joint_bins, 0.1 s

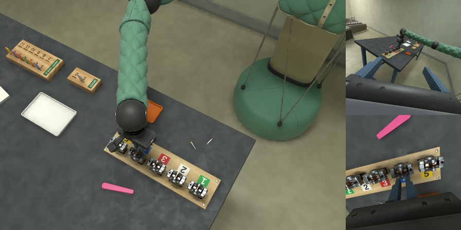R joints 78 33 -72 73 76 -95 -145, 967 -233 75, 3 0 -100, 4 -100 0, 13. L joints 10 49 22 132 -73 66 -19, 585 354 317, 49 -85 -20, -86 -51 5, 110. Torso joints 627. Camera 1220 113 1056, -37 -29 -88, -56 83 -4

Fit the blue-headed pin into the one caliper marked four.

128 128 128 129 128 128 128 44 128 128 128 128 128 128 128 255 128
